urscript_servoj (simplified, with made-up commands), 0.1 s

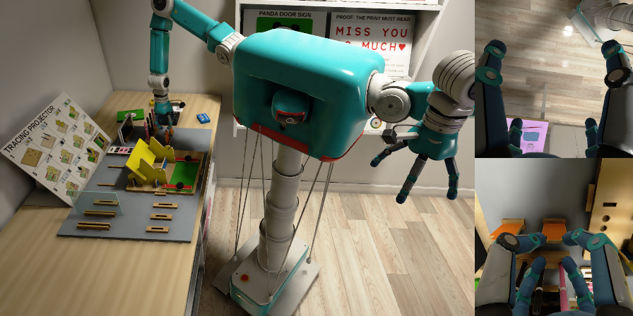R joints -18 116 -50 119 83 -20 28, 134 -572 121, -1 0 -100, 99 -16 -1, 32, tips 0 -22 123, 23 0 123, 0 23 123, -23 0 123. L joints 10 110 19 127 -57 99 -45, 265 390 464, 0 0 -100, 0 -100 0, 126, tips 0 73 123, 73 0 123, 0 -73 123, -73 0 123. Torso joints 600. Base. Camera 829 377 862, -61 -47 -63, -62 78 2
right: servoj([-0.3149, 2.0205, -0.8678, 2.0815, 1.4546, -0.3404, 0.4951])
right: rq_move(191)
right: set_thumb([0.000, -0.022, 0.123])
right: set_index([0.023, 0.000, 0.123])
right: set_middle([0.000, 0.023, 0.123])
right: set_ring([-0.023, 0.000, 0.123])
left: servoj([0.1710, 1.9173, 0.3313, 2.2223, -0.9865, 1.7270, -0.7901])
left: rq_move(0)
left: set_thumb([0.000, 0.073, 0.123])
left: set_index([0.073, 0.000, 0.123])
left: set_middle([0.000, -0.073, 0.123])
left: set_ring([-0.073, 0.000, 0.123])
set_torso([0.600])
set_base([0.000, 0.000, 0.0000])

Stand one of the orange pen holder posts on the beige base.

right: servoj([-0.3172, 1.9807, -0.8657, 2.0556, 1.4128, -0.3415, 0.5143])
right: rq_move(209)
right: set_thumb([0.000, -0.018, 0.123])
right: set_index([0.019, 0.000, 0.123])
right: set_middle([0.000, 0.018, 0.123])
right: set_ring([-0.019, 0.000, 0.123])
left: servoj([0.1710, 1.9189, 0.3313, 2.2227, -0.9854, 1.7258, -0.7898])
set_base([0.000, 0.000, 0.0001])
